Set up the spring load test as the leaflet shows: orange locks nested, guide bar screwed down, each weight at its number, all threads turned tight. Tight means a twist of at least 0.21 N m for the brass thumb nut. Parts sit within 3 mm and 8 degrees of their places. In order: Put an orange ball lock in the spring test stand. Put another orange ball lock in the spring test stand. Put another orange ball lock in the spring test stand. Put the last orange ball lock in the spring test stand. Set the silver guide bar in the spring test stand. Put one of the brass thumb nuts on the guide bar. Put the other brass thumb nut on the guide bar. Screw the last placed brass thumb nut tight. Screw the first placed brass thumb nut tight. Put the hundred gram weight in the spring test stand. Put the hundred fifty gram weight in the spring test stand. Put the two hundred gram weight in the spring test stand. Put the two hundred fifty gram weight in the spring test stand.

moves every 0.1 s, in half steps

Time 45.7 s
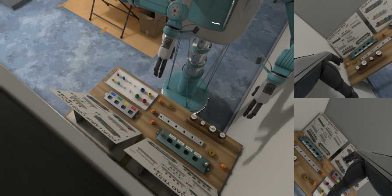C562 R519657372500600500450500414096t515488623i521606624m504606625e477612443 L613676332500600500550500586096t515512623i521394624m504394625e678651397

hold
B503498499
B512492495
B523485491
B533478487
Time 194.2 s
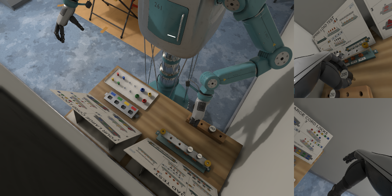C562 R405657422500600500426500432096t515488623i521606624m504606625e420598512 L555708326499600500522500598024t515476624i524437625m507437625e631644372

L444478410501498498500m499509497e437526452
L444476410e434522450
L446476410500500500500e433516452
L451482422e439512460
L462490438
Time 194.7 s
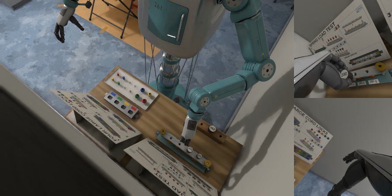C562 R405657422500600500426500432096t515488623i521606624m504606625e420598512 L541704304500600501521499598024t515476624i524437625m506437626e614649360

L476504461
L489518482
L497518495
L500510500
hold
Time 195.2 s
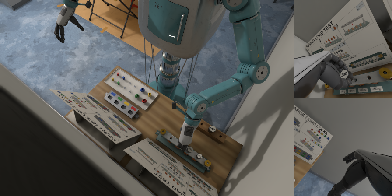C562 R405657422500600500426500432096t515488623i521606624m504606625e420598512 L539707300500600500521500598024t515476624i524437625m506437626e609651358

hold
hold
L500504500
L498508499499500498500t500484496m500509496
L498512501
L500512500
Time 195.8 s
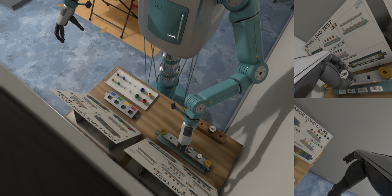C562 R405657422500600500426500432096t515488623i521606624m504606625e420598512 L539708300501600500521500598024t515476624i524437625m506437626e608651359

hold
hold
hold
hold
L500510500
L500522500
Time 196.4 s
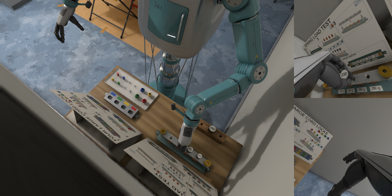C562 R405657422500600500426500432096t515488623i521606624m504606625e420598512 L539711300501600500521500598024t515476624i524437625m506437626e608652359

L499528502
L500524500
L500516500
hold
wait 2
L500500500t500492498i499504499m500505498
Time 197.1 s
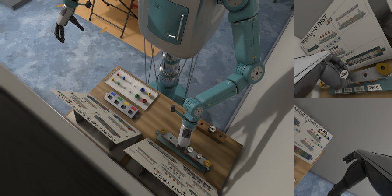C562 R405657422500600500426500432096t515488623i521606624m504606625e420598512 L539716300501600500521500598024t515476624i524437625m506437626e606654360

Lt500501500i500501500m500501500
Li500499500m500499500
Lt500501500i500498500m500498500
Lt500501500i500497500m500497500
L500498500t500502500i500497500m500497500
Lt500507500i500490500m500489500
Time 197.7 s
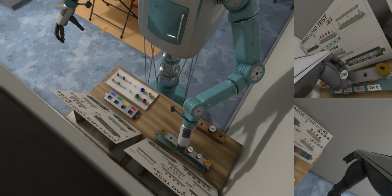C562 R405657422500600500426500432096t515488623i521606624m504606625e420598512 L539715300501600500521500598031t515480624i524433625m506433626e606654360

Lt500505500m500491500
Lt500502500
Lt500498500
L500498500t500499500i500497500m500498499
L500488500t500502500i500496500m500496499
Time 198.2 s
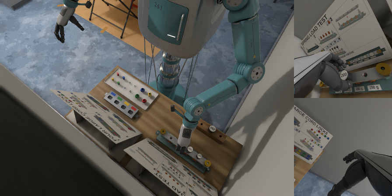C562 R405657422500600500426500432096t515488623i521606624m504606625e420598512 L539715300501600500521500598043t515482624i524424625m506424625e606653360

L502476501
L505460504m500498500
L517450507
L539464516
L561486527e568466510
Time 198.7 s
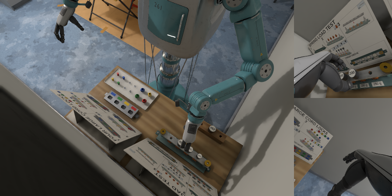C562 R405657422500600500426500432096t515488623i521606624m504606625e420598512 L545706303501600500521500598048t515485624i524421625m506421625e613650360

L581504537
L593514543
L599518545
L599516545
L597516544502500501500
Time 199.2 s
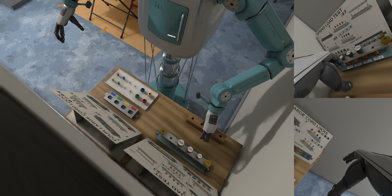C562 R405657422500600500426500432096t515488623i521606624m504606625e420598512 L570709314501600500521500598048t515485624i524421625m506421625e635636367

L590520542
L571532534e535462523
L549542523e516492522
L528540511e502512520
L511532505e496518513
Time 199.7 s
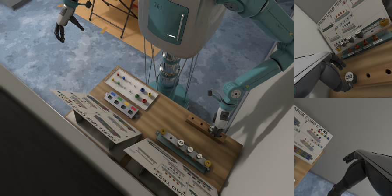C562 R405657422500600500426500432096t515488623i521606624m504606625e420598512 L584718321500600500521500598048t515485624i524421625m506421625e643629373

L502518501
hold
hold
hold
L501510498499500502500
L501522498
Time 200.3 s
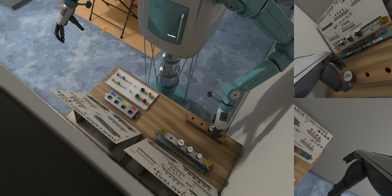C562 R405657422500600500426500432096t515488623i521606624m504606625e420598512 L584720321500600500521500598048t515485624i524421625m506421625e642631374

L501526498
L500524500
L500516500
hold
hold
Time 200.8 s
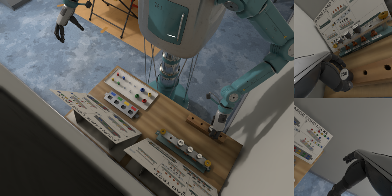C562 R405657422500600500426500432096t515488623i521606624m504606625e420598512 L584725320500600500521500598048t515485624i524421625m506421625e640635376

hold
Lt500494500i500505500m500505500
hold
Li500505500m500505500
Lt500496500i500505500m500504500
Lt500496500i500505500m500504500
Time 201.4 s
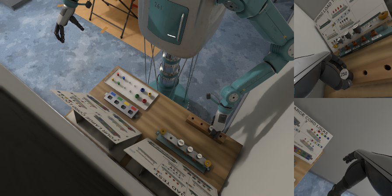C562 R405657422500600500426500432096t515488623i521606624m504606625e420598512 L584725320500600500521500598036t515479624i524428625m506428625e640635376

Lt500496500i500505500m500504500
Lt500501500i500505500m500504500
Li500505500m500504500
Li499500500m500504500
Lm500505500
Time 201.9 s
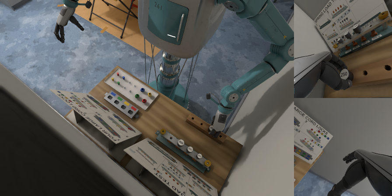C562 R405657422500600500426500432096t515488623i521606624m504606625e420598512 L584725320500600500521500598032t515480625i524432626m506433625e640635376

Lt500495499i500503499m500501499
Lt501489498i500507499m500503499
Lt501484496i499509498m500505497
Lt501487497i499506498m500505498
L500494500i499507498m500505498
L500482500t501488498
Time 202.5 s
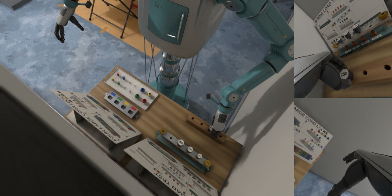C562 R405657422500600500426500432096t515488623i521606624m504606625e420598512 L584725320500600500521500598029t515477624i524434625m506433625e641635376

L498464499t501487498
L500446500t501485497i499508498m500507498
L490438497t501487497m500506498
L475446494t501485497
L449462489t502483496i498509498m500507497
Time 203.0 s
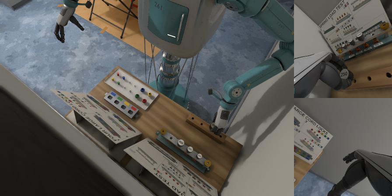C562 R405657422500600500426500432096t515488623i521606624m504606625e420598512 L582712320500600500521500598029t515477624i524434625m506433625e643626372

L424474483
L404480479
L394482476
L392480475
L390478477
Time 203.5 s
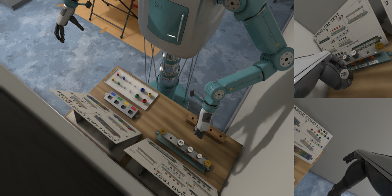C562 R405657422500600500426500432096t515488623i521606624m504606625e420598512 L557707314500600500521500598028t515477624i524434626m507433625e629642366

L392480477e407554469
L394480478500500500500
L408484480
L426494483
L453506490
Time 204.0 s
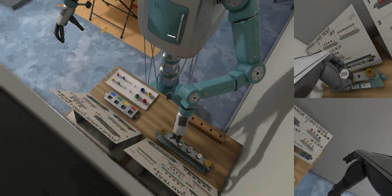C562 R405657422500600500426500432096t515488623i521606624m504606625e420598512 L532703309501600501521499598028t515477624i524434626m507433625e605654360

L476516495
L494518500
hold
hold
L500498500
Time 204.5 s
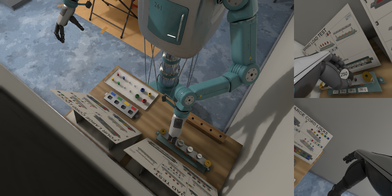C562 R405657422500600500426500432096t515488623i521606624m504606625e420598512 L529706308500600500521500598028t515477624i524434626m507433625e602655360

hold
L500502500
L501508498499500504500
L500512500501500504500
L500512500
L498510499
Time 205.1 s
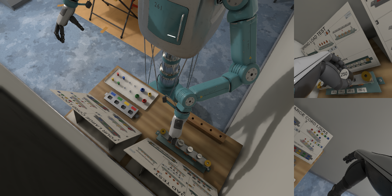C562 R405657422500600500426500432096t515488623i521606624m504606625e420598512 L529709308498600501521500598028t515477624i524434626m507433625e602656361

hold
hold
hold
L500508500
L500520500
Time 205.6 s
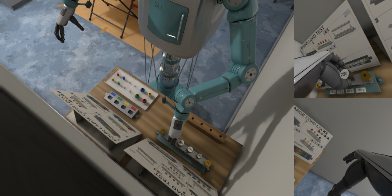C562 R405657422500600500426500432096t515488623i521606624m504606625e420598512 L529711308498600501521500598028t515477624i524434626m507434625e602656362

L499526502
L500524500
L500516500
hold
hold
hold
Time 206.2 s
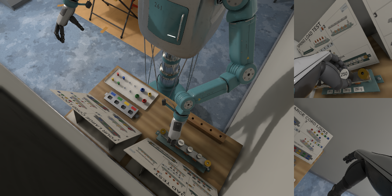C562 R405657422500600500426500432096t515488623i521606624m504606625e420598512 L529716308498600501521500598028t515477624i524434626m507434625e601657363

L500500500t501491498i499505498m500503499
Lt500501500i500501500m500501500
Li500499500m500499500
Lt500501500i500498500m500498500
Lt500501500i500497500m500497500
L500498500t500502500i500497500m500497500
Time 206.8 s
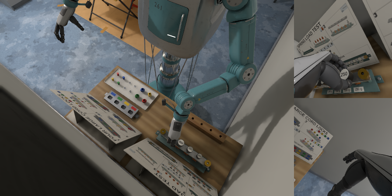C562 R405657422500600500426500432096t515488623i521606624m504606625e420598512 L529715308498600501521500598034t515480624i524431626m507431625e601657363

Lt500507500i500491500m500492500
Lt500505500
Lt500502500
hold
L500498500t500501500i500498500m500497500
L499490502t500507500i500493500m500492500
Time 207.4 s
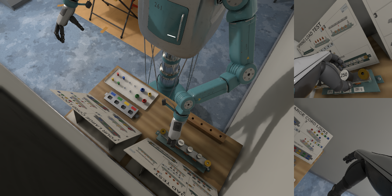C562 R405657422500600500426500432096t515488623i521606624m504606625e420598512 L529715308498600501521500598047t515484624i524423626m507423625e601657363

L501476502t500512500i500487500m500487500
L503456503t500512500i500487500m500488500
L508438509i500492500e521482486
L521434527
L536442547
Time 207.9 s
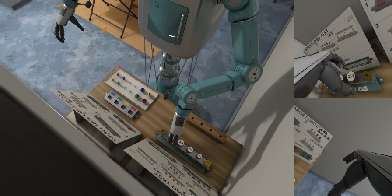C562 R405657422500600500426500432096t515488623i521606624m504606625e420598512 L531703311498600500521500598074t515498625i524408626m507409625e606654361

L543458557
L544472555
L533484543
L519490527
L509496511
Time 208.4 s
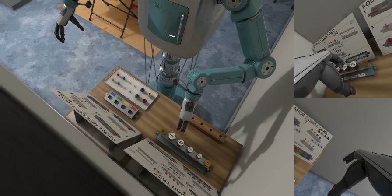C562 R405657422500600500426500432096t515488623i521606624m504606625e420598512 L540695323498600500521500598075t515498624i524408626m507409625e617650365

L503500503
hold
hold
hold
hold
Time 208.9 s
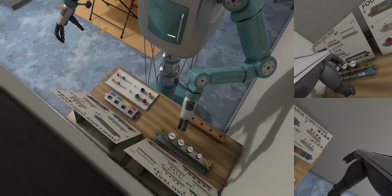C562 R405657422500600500426500432096t515488623i521606624m504606625e420598512 L540695323498600501521500598075t515498624i524408626m507409625e618650365

hold
hold
hold
hold
hold
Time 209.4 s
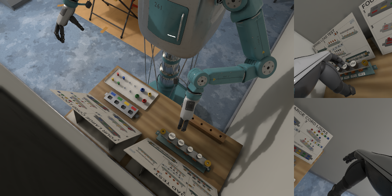C562 R405657422500600500426500432096t515488623i521606624m504606625e420598512 L540695323498600501521500598075t515498624i524408626m507409625e618650365

done
